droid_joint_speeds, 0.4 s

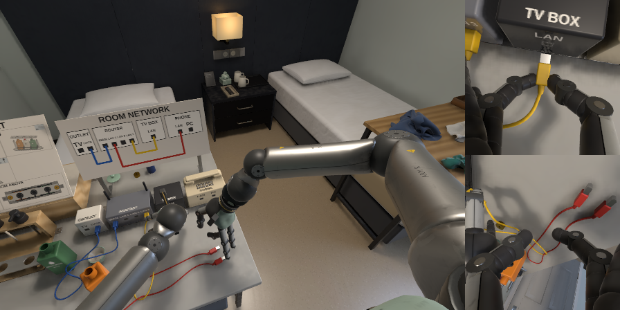R joints 73 43 -97 108 -48 -11 -71, 495 -64 892, 13 45 -88, -77 -52 -37, 22, tips 0 -21 145, 23 98 133, 0 19 147, -23 103 129. L joints 25 13 -54 88 10 -75 139, 617 37 833, 58 6 -81, 9 -100 -1, 8, tips 0 13 144, 23 -88 141, 0 -12 146, -23 -84 143. Torso joints 808. Base. Camera 134 -29 1541, 70 -24 -68, -33 -95 0

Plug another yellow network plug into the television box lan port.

[0.08, -0.37, -0.09, -0.23, -0.57, -0.04, 1.03, 0.82, 0.000, 0.000, 0.000, 0.000, 0.000, 0.000, 0.000, 0.000, 0.000, 0.000, 0.000, 0.000, 0.00, -0.02, 0.01, -0.03, -0.01, 0.00, -0.01, 1.00, 0.000, 0.000, 0.000, 0.000, 0.000, 0.000, 0.000, 0.000, 0.000, 0.000, 0.000, 0.000, 0.001, 0.000, 0.000, 0.000]
